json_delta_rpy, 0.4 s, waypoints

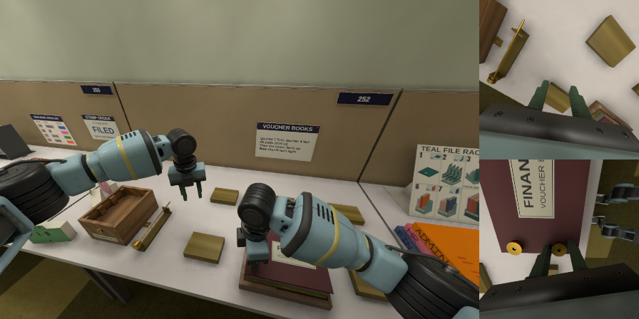R 447 32 869, 1 0 -100, -97 -26 -1, 34. L 582 272 929, 0 -1 -100, 45 -89 1, 40. Base. Head 12 31. Camera 202 19 1335, 84 18 -52, 21 -98 0

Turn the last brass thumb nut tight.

{"right": {"position": {"x": -0.1, "y": 0.4, "z": -0.3}, "rotation": {"roll": -0.3, "pitch": 0.1, "yaw": 48.9}}, "left": {"position": {"x": 0.0, "y": 0.0, "z": -0.1}}, "head": {"pan": 0.1, "tilt": -0.1}}
